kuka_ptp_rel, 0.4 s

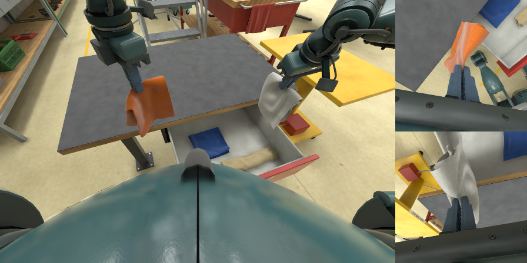R joints 117 59 -113 116 -97 75 -138, 480 -266 942, 37 -5 -93, -22 96 -14, 3. L joints 134 36 -120 111 -59 79 18, 402 150 995, 2 3 -100, -69 -72 -3, 3. Torso joints 306. Base. Head 0 54. Camera 102 0 1223, 58 0 -81, 0 -100 0

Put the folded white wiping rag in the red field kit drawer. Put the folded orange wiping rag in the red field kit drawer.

R: PTP_REL {A1 -1.33, A2 3.70, A3 -1.40, A4 2.84, A5 -3.48, A6 -0.78, A7 -0.05}
R: GRIP(6.0)
L: PTP_REL {A1 2.24, A2 -2.81, A3 -0.65, A4 2.67, A5 2.47, A6 -1.92, A7 18.18}
L: GRIP(1.7)
